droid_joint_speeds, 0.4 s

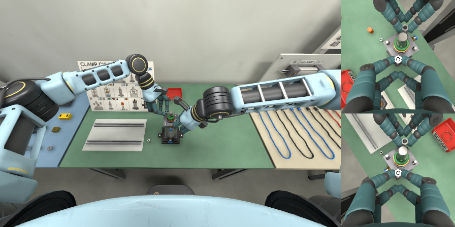R joints 108 45 -113 134 -105 52 -52, 379 -39 193, 25 37 -90, 83 -55 0, 7, tips 19 -11 130, 19 12 130, -19 5 128, -19 -5 128. L joints 85 33 -88 91 110 -79 21, 448 39 191, -25 -37 -89, -83 56 1, 7, tips 19 12 130, 19 -12 130, -19 -5 128, -19 5 128. Torso joints 781. Base. Head 0 54. Camera 126 0 621, 58 0 -81, 0 -100 0

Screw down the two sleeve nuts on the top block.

[-0.06, -0.67, 0.17, -0.07, -0.16, 0.83, 1.93, 1.00, 0.000, -0.027, 0.015, 0.000, 0.042, 0.025, 0.000, 0.032, 0.020, 0.000, -0.030, 0.019, 0.09, -0.68, -0.10, -0.82, -0.01, -0.66, -1.45, 1.00, 0.001, 0.025, 0.013, 0.000, -0.039, 0.024, 0.000, -0.030, 0.019, 0.000, 0.030, 0.019, -0.001, 0.000, 0.000, 0.000, 0.00, 0.00]
